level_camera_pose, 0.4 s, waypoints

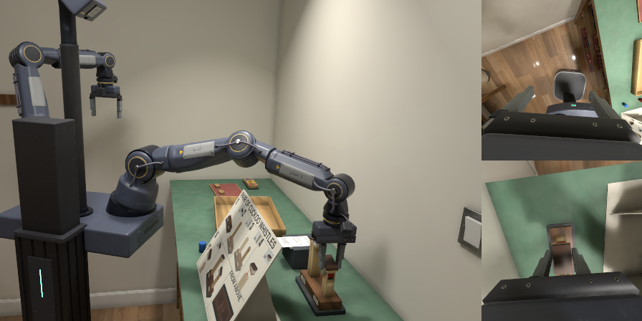R 274 538 1002, -2 100 -1, -99 -2 -17, 39. L -565 244 1689, 0 100 0, 98 0 -22, 110. Base. Camera 671, 1 24 97, 100 -4 0
R568634501498600499401498483039 L359561672500600500598500478110 B500500500

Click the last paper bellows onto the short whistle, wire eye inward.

R568634500498600499401498483056
